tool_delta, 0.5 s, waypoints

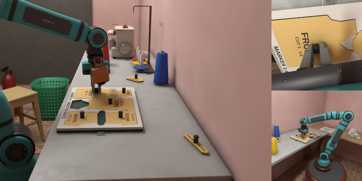R -161 397 1196, 0 100 0, 98 0 22, 15. Camera 430, 1 32 95, 100 -2 0

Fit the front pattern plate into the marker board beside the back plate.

R500500502500500500519
